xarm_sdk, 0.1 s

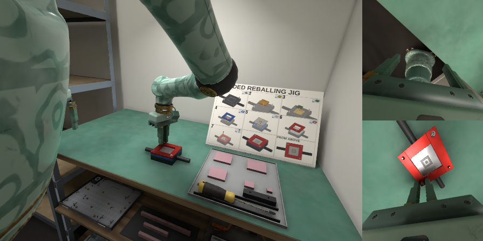R 464 -315 868, 0 1 -100, -64 77 1, 15. L 408 45 952, 0 0 -100, 0 -100 0, 110. Base. Camera -174 -303 1190, 93 -12 -35, -11 -99 5
right.set_servo_cartesian([464.4, -314.5, 867.8, 179.6, 0.1, -140.4])
right.set_gripper_position(115)
left.set_servo_cartesian([408.3, 45.0, 951.8, -180.0, 0.0, 0.0])
left.set_gripper_position(850)
base.move(0.0, 0.0, 0.0)

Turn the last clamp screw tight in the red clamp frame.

right.set_servo_cartesian([464.9, -314.5, 868.3, 179.6, 0.0, -158.6])
right.set_gripper_position(0)
left.set_servo_cartesian([408.2, 45.0, 951.8, -180.0, 0.0, 0.0])
